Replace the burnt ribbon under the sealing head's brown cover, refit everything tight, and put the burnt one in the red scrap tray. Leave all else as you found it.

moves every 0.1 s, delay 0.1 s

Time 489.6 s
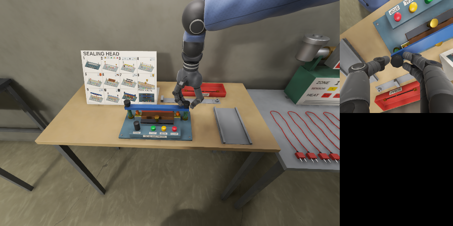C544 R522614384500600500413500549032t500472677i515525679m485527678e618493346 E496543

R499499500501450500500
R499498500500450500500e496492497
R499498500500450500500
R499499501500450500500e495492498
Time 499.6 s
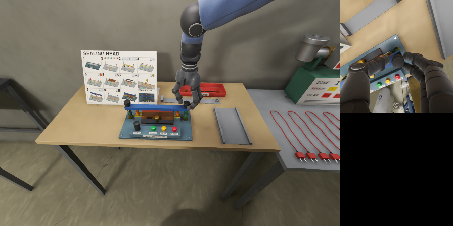C544 R521615385500600500586500450033t500472677i515527678m485527678e605473339 E496543

R499498497500450500500e490489495
R499499498500450500500
R500499498500450500500e491489495
R500499498500450500500
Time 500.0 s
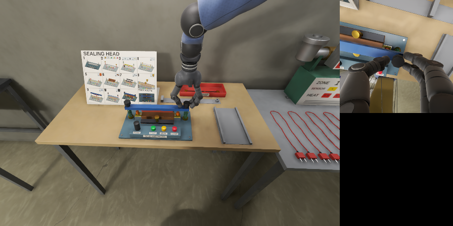C544 R521614384500600500598500519033t500472677i515527678m485527678e600468336 E496543

R500498498500450501500e492490495
R500498498500453501500e499498498
R500498498500461500500e514514507
R500500498500470500500e523526513
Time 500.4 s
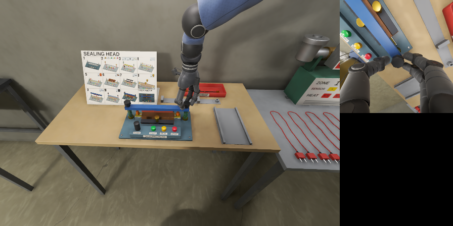C544 R521614384500600500561500579033t500472677i515527678m485527678e598464334 E496543

R500499500500480500500e522526513
R499499499500488500500e514519509
hold
hold
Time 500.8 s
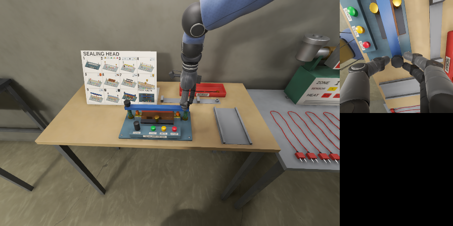C544 R521614384499600499533501595033t500472677i515527678m485527678e605472338 E496543

R499498499
hold
hold
Rt500503500i500497500m500497500
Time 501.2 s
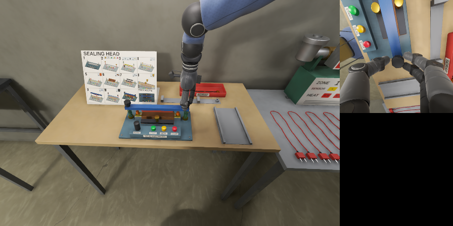C544 R522614384500600500532501595033t500472677i515527678m485527678e606472338 E496543

R499499499501502500500t500505500i500495500m500495500
R499499499501504500500t500505500m500495500
R498498499500508500500t500505500i500495500m500500499
R498498499500516500500t500502499i500498499m500497499e511520510
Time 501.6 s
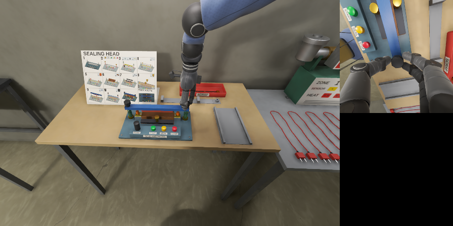C544 R522614384500600500534500594027t500475677i515524678m485525678e606473338 E496543

R498499499500525500500t500507497i500495498m500493498e516525512
R499500499500536500500t500511496i500492497m500488497
R498499499500545499500t500511496m500488497
R498499499500549499500t500511496i500492498m500488497
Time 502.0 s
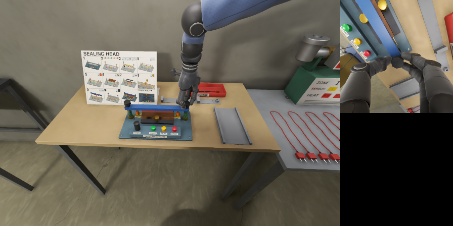C544 R521615384499600500565500576024t500477676i515522677m485525678e610480341 E496543

R498499499500549500500e506513505
R498499499500549500500m500488496
R499499499500549500500
R498499499500549500500e506512505
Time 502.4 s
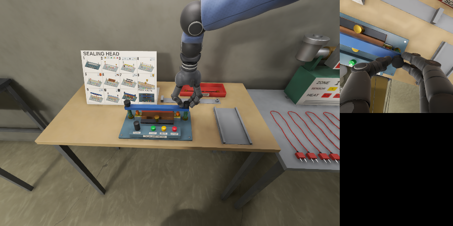C544 R521614385500600500599500515023t500478676i515522678m485525678e612484343 E496543

R498499499500549500500
R498499499500549500500e506511504
R498499499500549500500
R498499499500549500500
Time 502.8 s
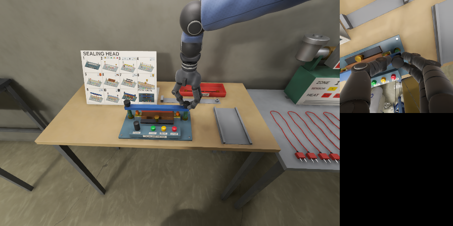C544 R521614385500600500585500447023t500478676i515522678m485525678e614488345 E496543

R498499499500548501500e506512504
R498499499500546501500e503504501
R498499499500546500500e501501500
R498499499500548500500
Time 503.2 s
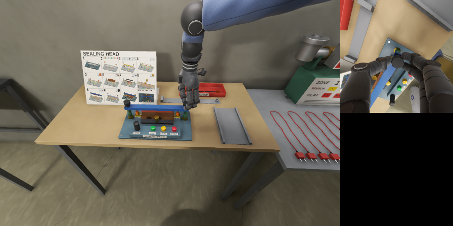C544 R522615385500600500531500405023t500478676i515522678m485524678e616492346 E496543

R497499499500549500500e505510503
R498499499500549500500
R498498499500549500500
R497499499500549500500e506511503
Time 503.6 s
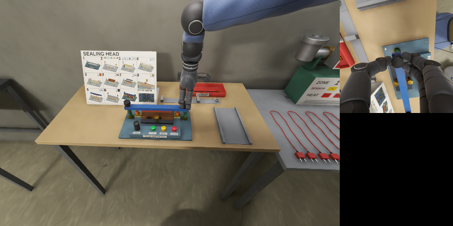C544 R522615385500600500462500408023t500478676i515522678m485524678e617494347 E496543

R497499499500550500500
R497498499501550500500e504510503
R498499500501549500500
R498499500500549500500e505509502
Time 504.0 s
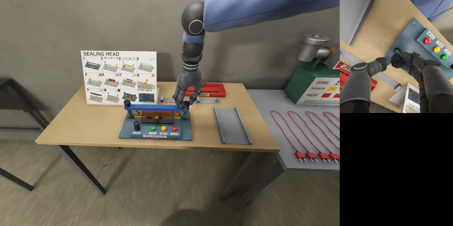C544 R523615385500600500410500456023t500477676i515521678m485524678e619498348 E496543

R498499500500549500500
R498499500500549500500e504509502
R498498500501549500500
R498498499501550500500e504509502
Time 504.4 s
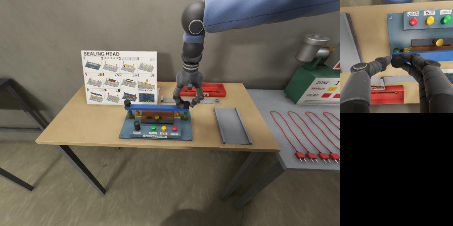C544 R523615384500600499403500525023t500477676i515521678m485523678e621502349 E496543

R498499499500550500500
R498499499500547500500e502502500
R498499499500540500500e496484495
R498498499500532500500e495480494
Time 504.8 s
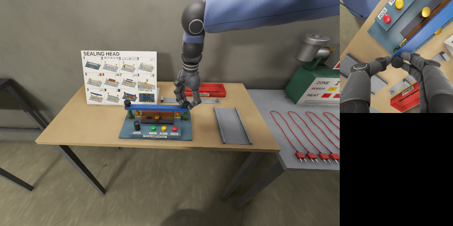C544 R522615384500600500443500582023t500477676i515521678m485523678e621504350 E496543

R499498499500522500500
R499499499501514500500
hold
R499498499500502500500
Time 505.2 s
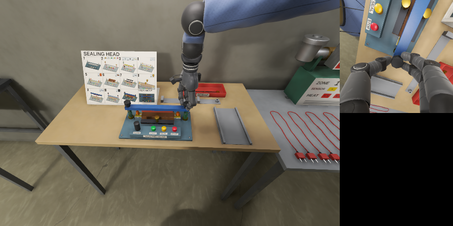C544 R522615384500600500475500597023t500477676i515521678m485523678e620500348 E496543

hold
hold
hold
hold
R500498499
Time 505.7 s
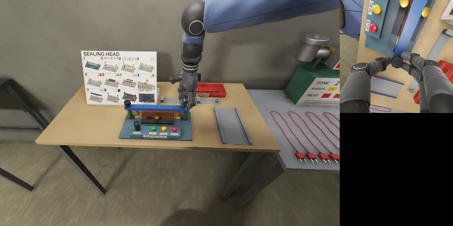C544 R522615384500600500477500597023t500477676i515521678m485523678e620500348 E496543

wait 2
R500498499500498500500t500508497i500495498m500493498
R500498499500495500500t500502500i500499500m500498500
R500498499500488500500t500499500i500501500m500501500e498498499
R500498499500479499500t500498500i500502500m500502500
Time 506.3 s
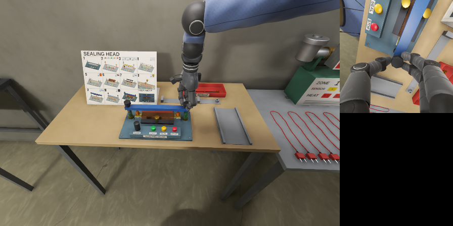C544 R522615384499600500472500596025t500476676i515522678m485524678e620500348 E496543

R500498500501466500500t500497500i500503500m500503500
R500498500501455500500e499494497
R500499500500450500500m500501500
R499499500500449500500e496491497
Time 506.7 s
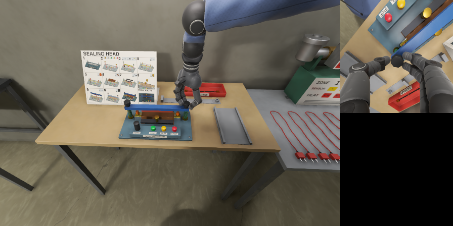C544 R522614384500600500427500568031t500473677i515525678m485527678e619497347 E496543

R499499500500450500500i500501500
R499498500500450500500t500499500i500502500e497491497
R500499500500449500500
R499498501501449500500e496492498
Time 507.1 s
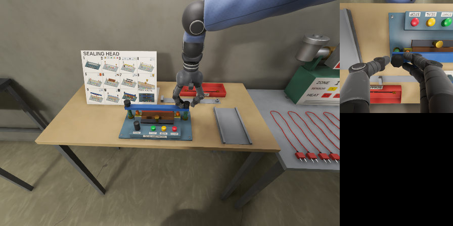C544 R523614385500600500400500502032t500472677i515526678m485527678e618493346 E496543

R498499501501450500500
R498498500500450500500e495492498
R498499499500450500500
R498498500500450500500e494490497
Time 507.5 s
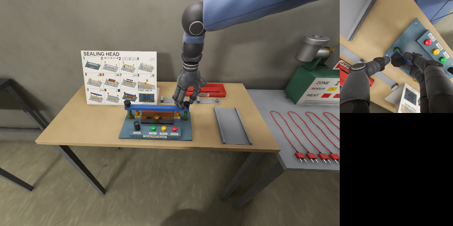C544 R522615385500600500425500434033t500472677i515527678m485527678e616489345 E496543

R498499500500449500500
R497498499501449500500e493490497
R497499499501450500500
R498498499500450500500e494490496
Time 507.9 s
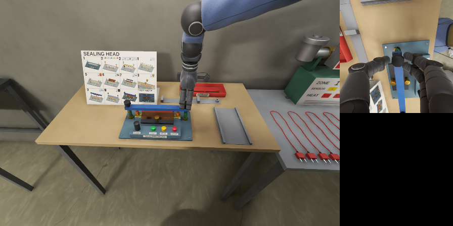C544 R522615385500600500488500401033t500472677i515527678m485527678e613484343 E496543

R498499498500450500500
R498498498500449500500e494490496
R498499498500451500500
R498498498500458500500e505507503
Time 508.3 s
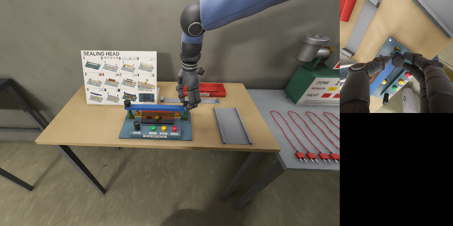C544 R521614385500600500558500419033t500472677i515527678m485527678e609480342 E496543

R498499498500467500500
R499499499500477501500
R499498499500486500500
R499498498501493500500
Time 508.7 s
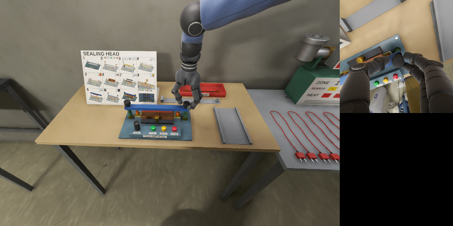C544 R521614385500600499587500451033t500472677i515528678m485527678e610481342 E496543

hold
R499499499500500500500
hold
hold
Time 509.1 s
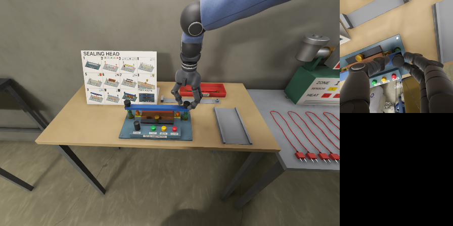C544 R521614385500600500589500454033t500472677i515527678m485527678e610480342 E496543

R499499499500501500500t500505500i500495500m500495500
R499499499500502500500
R499499499500504500500t500505500i500499500m500499500
R499498499500508500500t500505500i500501500m500501500
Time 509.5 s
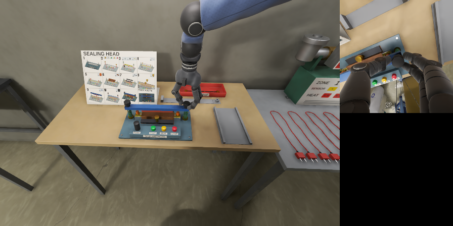C544 R521614385500600500588500452027t500476677i515525679m485525679e610480342 E496543

R499499499500516500500t500501499i500498499m500498499
R499499500500525500500t500507497i500491497m500490497
R500499500500537500500t500515494i500484495m500484495e505509504
R500499500500546500500t500520492i500481494m500482494
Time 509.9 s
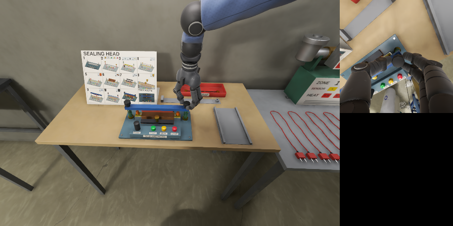C544 R521615385500600499571500430024t500478676i515525678m485524678e611482343 E496543

R499498500500551499500
R500498500500551499500e506513505
R500498499500551500500
R500498499500552500500e507511503
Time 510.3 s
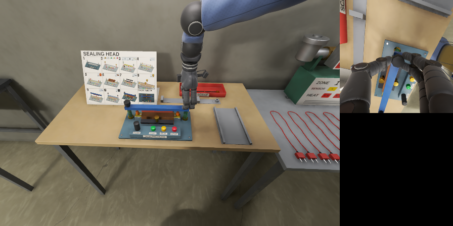C544 R522615385500600500506500400022t500479676i515524678m485523678e614487344 E496543

R500498499500551500500
R499498498500549499500
R499498498500549500500e505511503
R499498498500549500500
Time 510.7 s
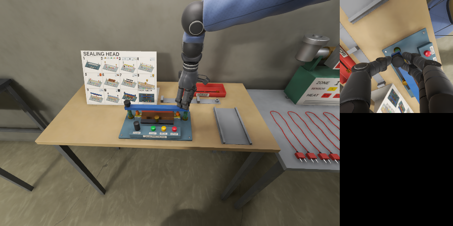C544 R522615385500600500438500422022t500478676i515523678m485522678e616491346 E496543

R499498498500549500500
R498498498500549500500e504511504
R498498498500548500500
R498498498500544500500e502509503
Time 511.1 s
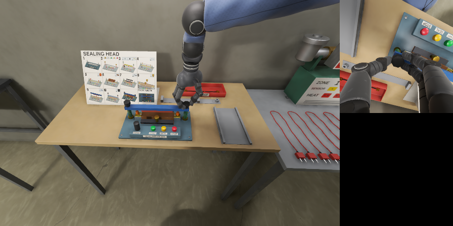C544 R523615385500600500402500482022t500478676i515523678m485522678e618495347 E496543

R498498498500539500500
R498498498500530500500
R498498499500523500500e502503501
R497498499500520500500e498493498
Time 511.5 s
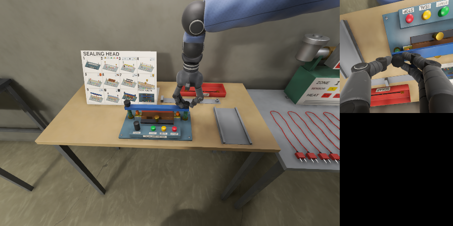C544 R523615384500600500405500532022t500478676i515523678m485522678e620498348 E496543

R497498499500518500500e496486495
R497498499500513500500
R498498499500509500500i500485495m500486495
R498498499500507501500
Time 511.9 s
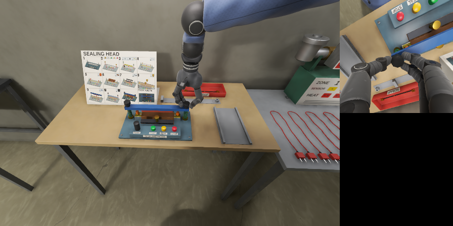C544 R523615384501600500415501553022t500477676i515522678m485522678e618494347 E496543

R498498499500506501500
R499499499500497499500
R499499499500495499500
hold
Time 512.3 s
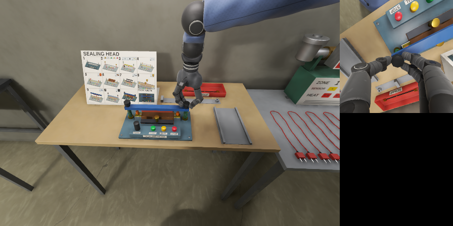C544 R523615384501600500416501554022t500478676i515523678m485522678e618495347 E496543

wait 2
Rt500511496i500492498m500493498
R499498499t500499500i500499500m500499500
Rt500498500i500501500m500501500
Rt500498500i500503500m500503500
Rt500497500i500504500m500504500
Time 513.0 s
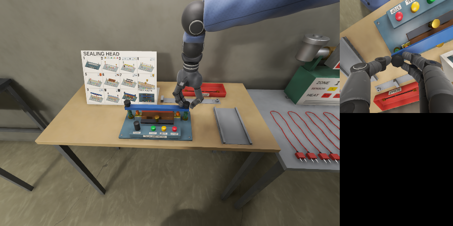C544 R523615384500600499416501554026t500475677i515524678m485523678e618495347 E496543

Rt500492500i500508500m500508500
Rt500484500i500515500m500516500
hold
hold
